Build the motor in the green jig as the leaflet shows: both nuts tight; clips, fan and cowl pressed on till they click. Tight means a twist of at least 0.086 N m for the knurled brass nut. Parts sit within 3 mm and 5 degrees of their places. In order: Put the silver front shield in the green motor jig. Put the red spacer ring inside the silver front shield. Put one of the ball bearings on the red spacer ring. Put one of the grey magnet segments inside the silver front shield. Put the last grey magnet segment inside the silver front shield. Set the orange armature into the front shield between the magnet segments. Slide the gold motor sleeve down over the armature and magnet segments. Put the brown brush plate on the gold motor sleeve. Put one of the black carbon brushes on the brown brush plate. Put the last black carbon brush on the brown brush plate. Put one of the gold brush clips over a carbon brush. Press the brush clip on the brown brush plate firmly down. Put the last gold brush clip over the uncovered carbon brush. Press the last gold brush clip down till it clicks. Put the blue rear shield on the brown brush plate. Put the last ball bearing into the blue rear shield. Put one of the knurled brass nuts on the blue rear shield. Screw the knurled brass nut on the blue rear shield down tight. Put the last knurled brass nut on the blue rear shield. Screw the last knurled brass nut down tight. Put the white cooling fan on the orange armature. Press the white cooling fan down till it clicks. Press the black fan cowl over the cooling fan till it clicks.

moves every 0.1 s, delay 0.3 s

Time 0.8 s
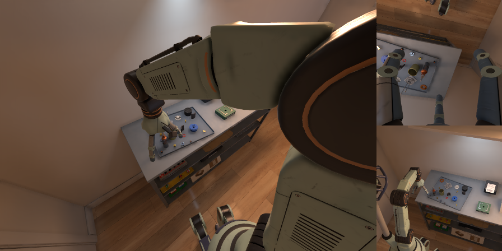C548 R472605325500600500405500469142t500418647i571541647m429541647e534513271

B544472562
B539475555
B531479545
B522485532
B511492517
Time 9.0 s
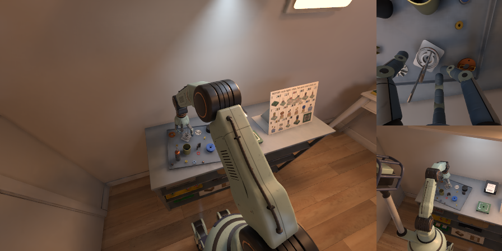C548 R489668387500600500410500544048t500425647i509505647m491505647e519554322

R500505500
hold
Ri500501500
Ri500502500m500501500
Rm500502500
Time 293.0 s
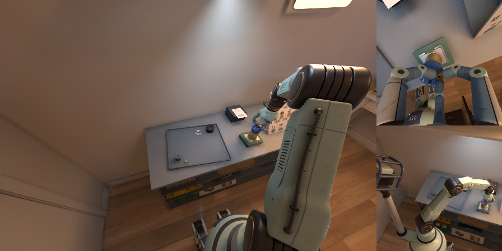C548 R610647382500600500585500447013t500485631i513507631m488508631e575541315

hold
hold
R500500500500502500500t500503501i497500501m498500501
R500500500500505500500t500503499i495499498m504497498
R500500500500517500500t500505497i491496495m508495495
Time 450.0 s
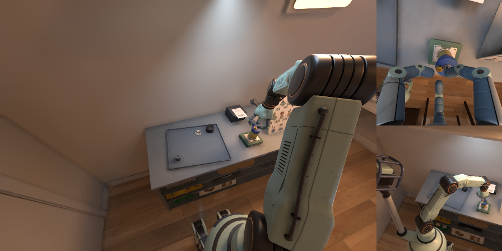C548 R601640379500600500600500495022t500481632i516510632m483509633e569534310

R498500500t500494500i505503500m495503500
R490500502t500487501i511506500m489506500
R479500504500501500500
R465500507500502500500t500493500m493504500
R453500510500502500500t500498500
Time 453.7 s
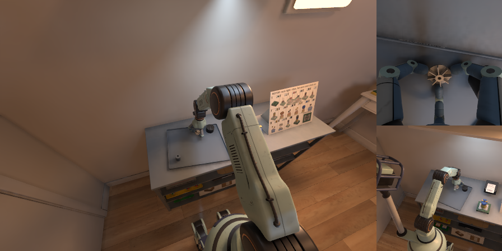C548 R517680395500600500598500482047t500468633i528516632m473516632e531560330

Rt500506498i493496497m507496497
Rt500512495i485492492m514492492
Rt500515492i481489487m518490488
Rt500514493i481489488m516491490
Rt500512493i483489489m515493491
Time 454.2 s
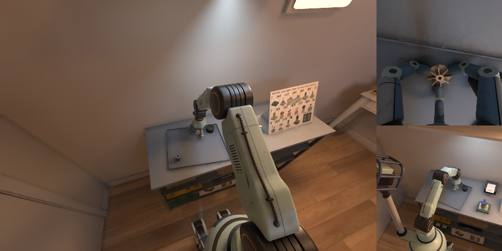C548 R517680395500600500598500482040t500472632i525514632m476514632e531560330

R500500500t500509496i487491493m511495494
R500495500t500506497i491493495m508498496
R500490500t500503498i495495497m504500498
R500487500t500502499i496496498m502501499
R500488500
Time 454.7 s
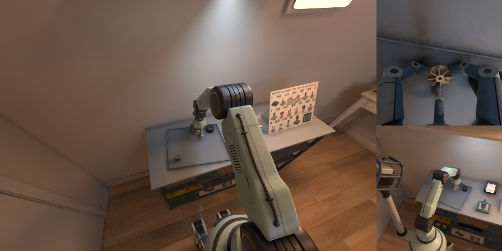C548 R517680394500600500598500482038t500474632i524515632m477512631e531560330

R500493500
hold
hold
R501490500
R502478499
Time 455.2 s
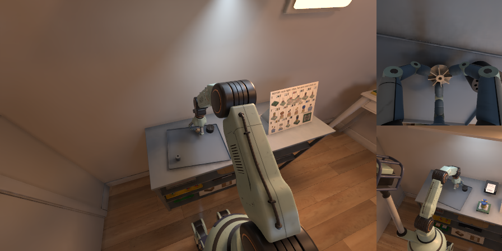C548 R517674394500600500598500482038t500474632i525515632m477513631e532557328

R505463499
R510455498i495495497m502502500
R517451497
R525453496
R533460494
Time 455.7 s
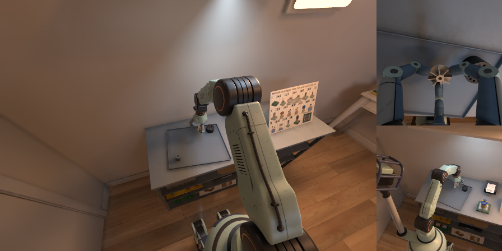C548 R518665394500600500598500482038t500474632i525515632m477513631e533551325

R539467493
R545474492
R550481492
R552488491499501499500
R552492491
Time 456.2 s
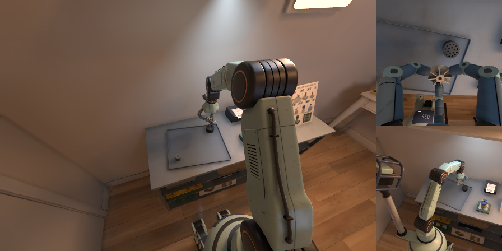C548 R533642392500600500598500482038t500474632i525514632m477513632e541537316

R553496490
R553498490
R553500490
R554500491
R553500491
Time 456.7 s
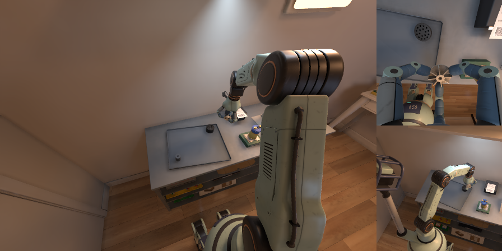C548 R561636387500600500598500481038t500474632i525514632m477513632e553532311

R553500490
R553501490
R549503492
R534510495
R517514497
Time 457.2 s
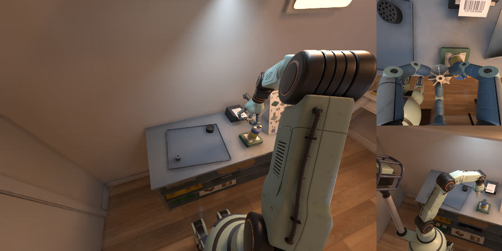C548 R590635382500600500598500481038t500474632i525514632m477513632e564532310

R506510499
hold
R499500500
hold
hold
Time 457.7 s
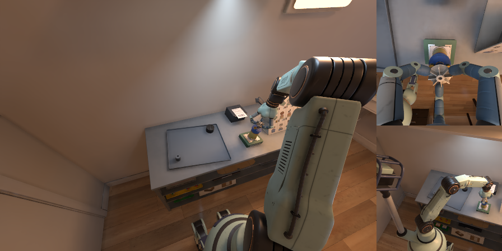C548 R605640380500600500598500481038t500474632i525514632m477513632e572536311

R499502500501500500500
R499504500502500500500
R500504500502500500500
R500504500
R500504500
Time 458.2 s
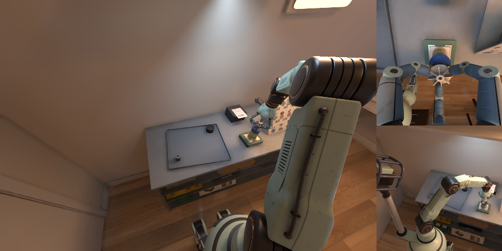C548 R605641380500600501598500481038t500474632i525514632m477513632e571535311

R500505500i494495496
R500506500
R500507500
hold
hold
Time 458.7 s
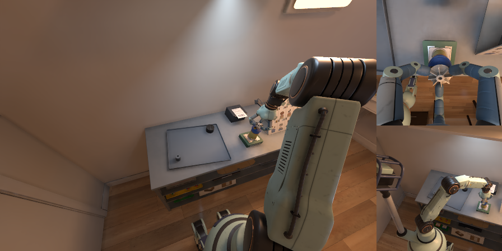C548 R605643380500600502598500481038t500474632i525514632m477513632e572536312

hold
Rt500501500i497497499m501501500
Rt500499500i499500500m501500500
Rt500498500i502501500m498501500
Rt500496500i504502502m496502500
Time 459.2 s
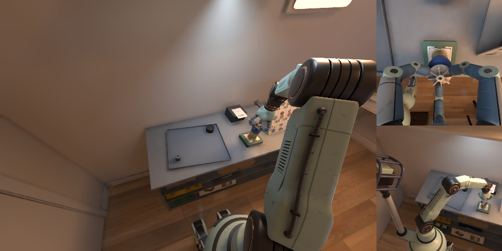C548 R605644380500600502598500481038t500474632i525514632m477513632e572536312

Rt500494503i510505510m489506508
Rt500487512i518510515m486508514
Rt500484513i513507511m489506511
Ri506504505m491505507
hold
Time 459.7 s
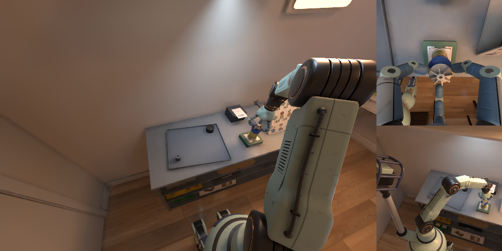C548 R605644380500600502598500481053t500468634i532518639m471517637e572536312

hold
Rt500499500
Rt500498500
hold
hold
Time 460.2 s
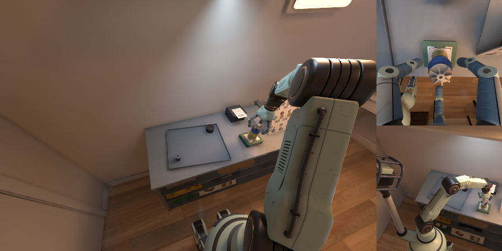C548 R605644380500600502598500481080t500452646i542524647m458524647e572536312

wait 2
R500494500
R500485500498500500500
R496481495
R488483487
R484489482
R485498483
R490505488
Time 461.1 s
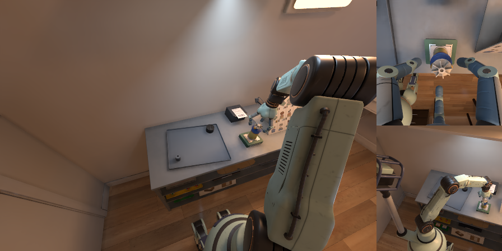C548 R604639378500600500598500481080t500452646i542524647m459524647e571534310

R496506495
R499505499
R500505500
hold
hold
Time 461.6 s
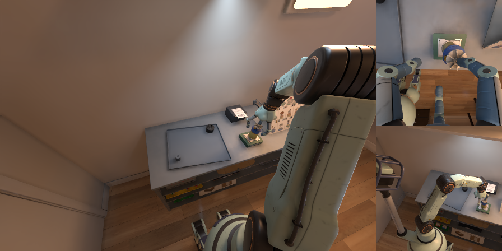C548 R598638372500600501598500481080t500452646i542524647m458524647e567529305

R500499500
R500495499
R500491500
R500490500
R500494500
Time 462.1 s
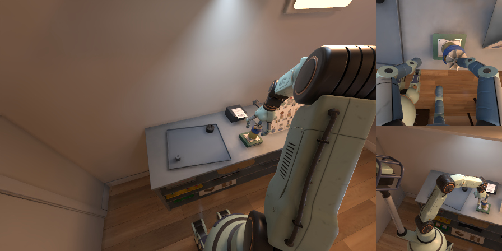C548 R598638372500600501598500481080t500452646i542524647m459524647e567529305

hold
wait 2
Rt500495502i504502501m496503501
Rt500486503i514508502m486508502
Rt500475502i523513501m479512502
Rt500474499i524514499m476514499
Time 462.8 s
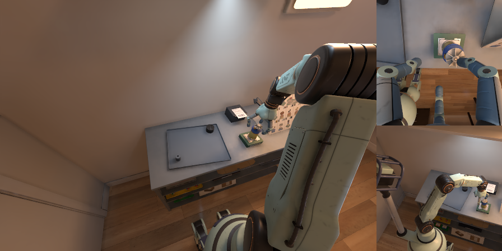C548 R598635372500600500598500481080t500452646i542524647m458524647e566528304

Rt500483498i517509497
Rt500490498m491505498
Rt500494499
Rt500497499
R499500501t500506500i494497500m505497500
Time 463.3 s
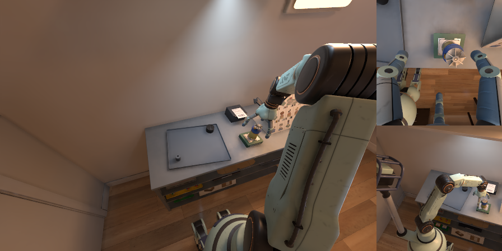C548 R598635372500600500598500481141t500422648i568539648m432539648e566528304

R492500504t500513500i489494500m510494500
R483500508t500512500i489494500
R471500514t500509499i490495499m508495499
R462500519t500506500i490494500m509495500
R457500521t500505500i490494500m509495500
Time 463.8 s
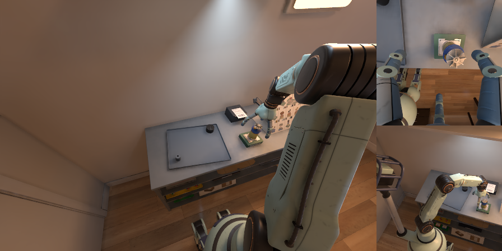C548 R597635373500600500598500481135t500424647i565537647m435538647e566528304

R455501522t500506500i489494500m510494500
R455501522500499500500t500507500i489494500m509495500
R456501522t500508500i489494500m510494500
R455503522t500508500i496497500m510494500
R456507522t500508500i496497500m509495500
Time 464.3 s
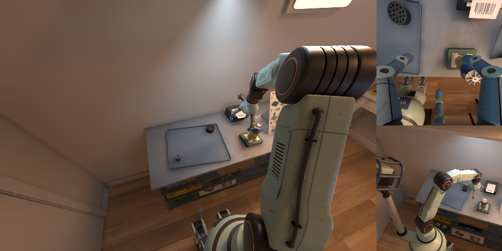C548 R577635383501600500598499481104t500436647i549528647m449530647e558530309

R457513521t500509500i497498500m504498500
R460519520500499501500t500509500m503499500
R465529518t500499500i498499500m503498500
R472536515t500505499i489494498m511494498
R480542510i499500500m500499500
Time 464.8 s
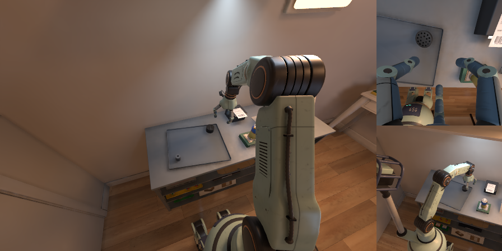C548 R553638394501600499598499482078t500449647i539522647m462522647e549537316

R488543506t500509499i493496499m506496499
R494536502t500502500i504503501m495503500
R499524500
R500512500
R500504500501499500500
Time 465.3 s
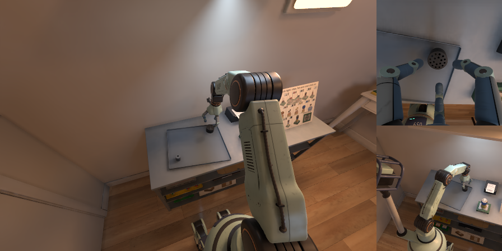C548 R539658401501600499599499483064t500457646i534519646m467519646e543551326

hold
Ri501500500
R500500500
R500505499
R500511498
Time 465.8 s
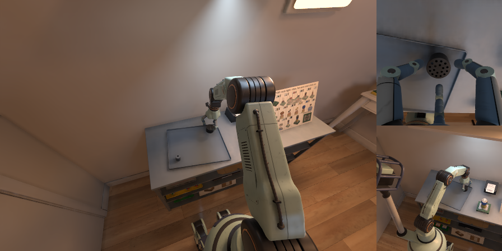C548 R538665401500600500599499484069t500457646i536521647m463521646e543554328

R499516499
R499517499
R500514499
R500509500
hold
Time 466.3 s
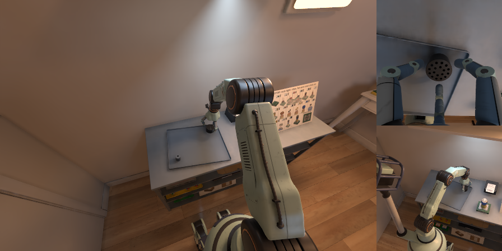C548 R538669400500600500599500484069t500457646i537521647m463521646e543556330

R500501500
hold
hold
Rt500511500i491495500m509495500
Rt500506499i492496498m507496499
Rt500503500i497498500m503498500
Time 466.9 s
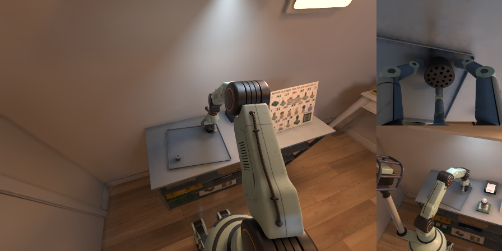C548 R538673400500600500599500484069t500457646i537521647m463521646e543558331

Rt500504500i499500500m503498500
Rt500509499i490494498m510494498
Rt500518494i477487491m522487492
Rt500524490i469482484m530482485
Rt500522491i471483486m528484486
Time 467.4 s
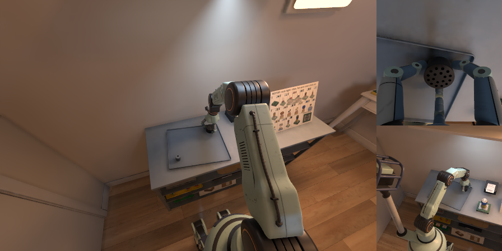C548 R538673400500600500599500484057t500464646i532518646m468518646e543558331

Rt500521492i473484487m527485487
Rt500520493i475484488m526485488
Rt500519493i475485489
Rm525485489
R500497500
R500492500
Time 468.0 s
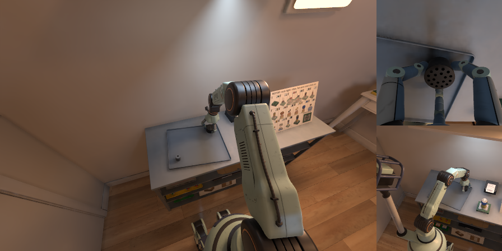C548 R538673400500600500599500484052t500467646i529517646m470517646e543558331

R500488500
R500488500
R500490500
hold
hold
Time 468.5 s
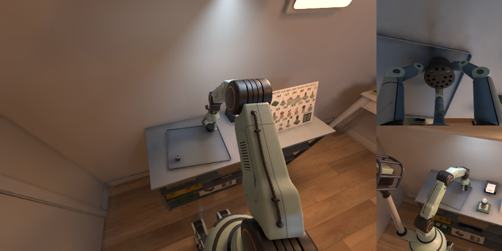C548 R538669400500600500599500484052t500467646i529517646m470517646e543556330

Rt500518493i476486489m524486489
hold
R500495500
R500486500t500519493i475485489m525485488
R502474499
R505462499
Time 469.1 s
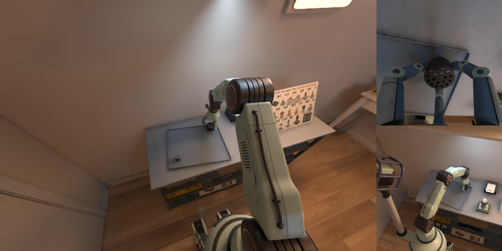C548 R538668400500600500599500484052t500467646i529517646m470517646e543555329

R510455497
R516453495
R522456493
R529461491
R536468489
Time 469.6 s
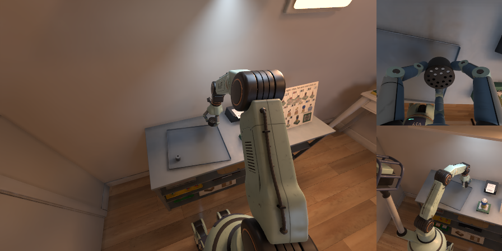C548 R540652400500600500599500484052t500467646i529517646m470517646e544546323

R542475487
R546483485
R548491485
R548496485
R549498485
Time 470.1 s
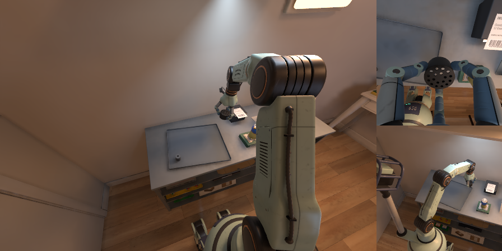C548 R557632394500600500599500484052t500467646i529517646m470517646e551535314

R548500485
R549500485
R548501485
R547502485
R537506488
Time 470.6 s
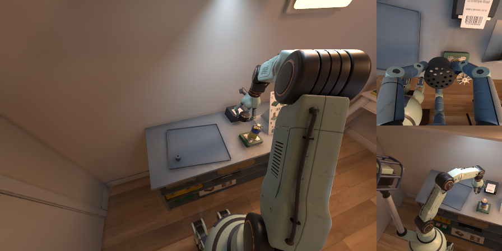C548 R584630387500600500599500484052t500467646i529517646m470517646e562532310

R521512494
R508513498
R502507500
hold
hold
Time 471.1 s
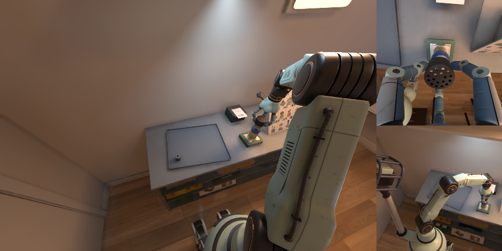C548 R605632380500600500599500484052t500467646i529517646m470517646e570533309

hold
R499501500
R499502500
R499506500
R500510500
R500515500
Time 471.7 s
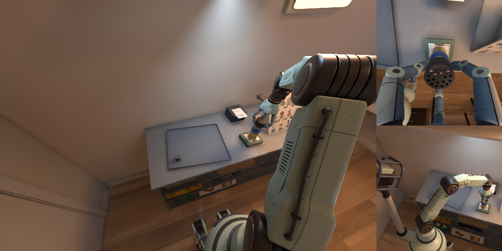C548 R605634380500600500599500484052t500467646i529517646m470517646e571534310

R500518500
R500515500
R500510500
Rt500520493m526485488
hold
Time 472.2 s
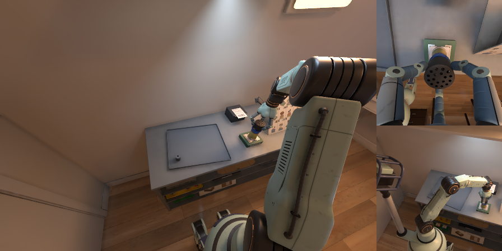C548 R605641380500600500599500484052t500467646i529517646m470517646e572536312

hold
R500501500
R500502500
R500503500
R500504500
R500504500
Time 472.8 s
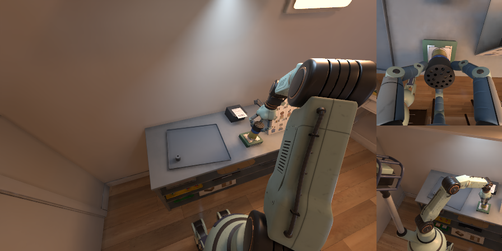C548 R605643380500600500599500484052t500467646i529517646m471517646e572537313

hold
hold
R499502500
R499500500
R500499500
R500499500
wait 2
Rt500510497i487492496m513492495
Rt500501500i499500500m501500500
R499499500t500498500i502501500m498501500
Rt500496500i503502500m497502500
R500499500t500492500i506503500m494503500
Rt500492500i507503500m493503500
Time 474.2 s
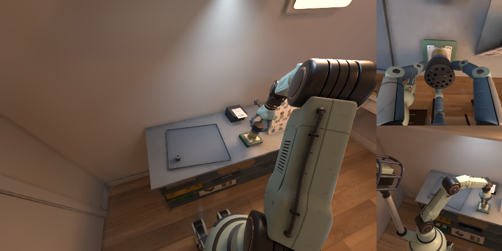C548 R605644380500600500599500484053t500466646i530518646m470518646e572537313

Ri505502500m495502500
hold
Rt500499501m499501501
hold
hold
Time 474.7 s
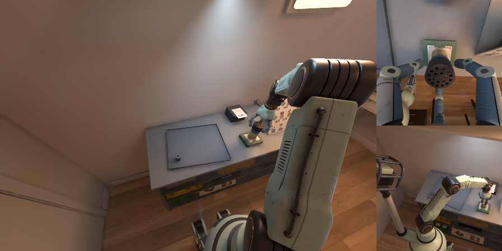C548 R605643380500600500599500484070t500457646i537521646m463521646e572537313

R500499500
R500495500
R500490500
R500482500
R500473500
R500471500
R500478500
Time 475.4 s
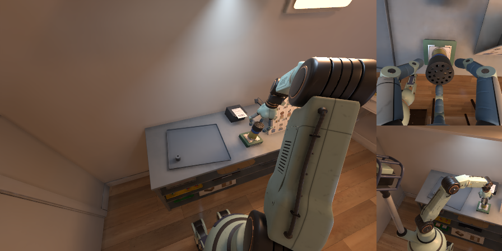C548 R605640380500600500599500484072t500456647i538522646m462522647e572536312

R500487500
R500495500
hold
hold
R495493496t500494500i505503501m495503500
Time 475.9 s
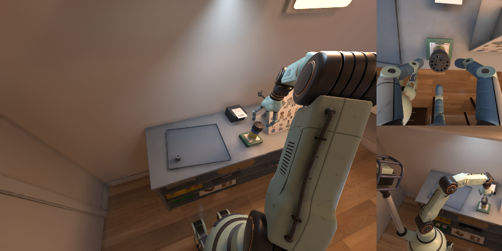C548 R605629380500600500599500484072t500456647i538522646m462522647e570532308

R489484491t500482500i515509501m485509500
R482474486t500471500i525515500m475514500
R479471483t500470500i525514500m476514500
R481474485t500482500i519511499m481511499
R487481489t500492500i510506499
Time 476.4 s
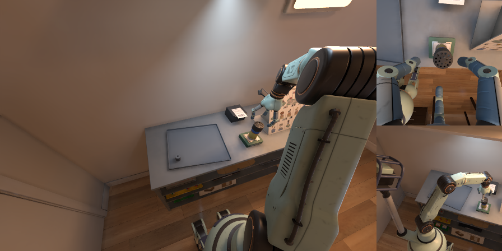C548 R602624378500600500599500484094t500444647i547527648m453527647e568529305

R493489494t500495499
hold
Rt500499499
hold
Rt500501500
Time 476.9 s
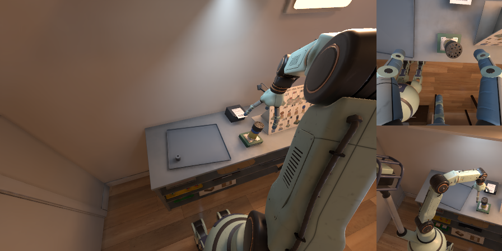C548 R595614372500600500599500484142t500418647i571541647m429541647e562522296

hold
hold
hold
hold
hold
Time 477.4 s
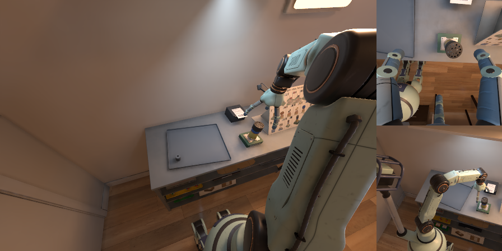C548 R595614372500600500599500484142t500418646i571541647m429541647e562522296

hold
hold
hold
hold
hold
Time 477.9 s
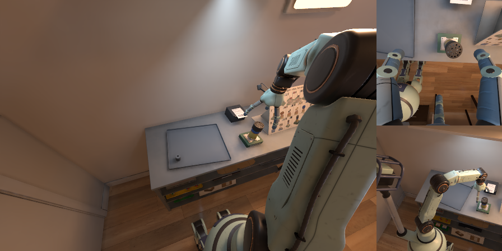C548 R595614372500600500599500484142t500418646i571541647m429541647e562522296

done
